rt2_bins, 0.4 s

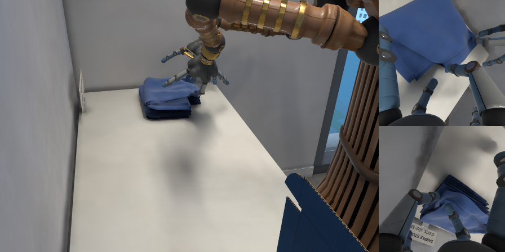R 633 -525 90, 39 13 -91, -14 99 8, 25, tips 0 -22 179, 140 0 160, 0 23 179, -140 0 161. L 582 -300 124, 28 -47 -84, 29 -79 54, 39, tips 0 29 179, 144 0 160, 0 -29 179, -146 0 157. Base. Camera 482 1159 740, 7 -87 -49, -100 -9 1

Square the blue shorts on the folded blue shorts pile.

0 118 128 154 138 123 113 222 128 128 128 128 128 128 128 128 128 128 128 128 128 128 128 128 128 128 204 128 128 128 128 128 128 128 128 128 128 128 128 128 128 128
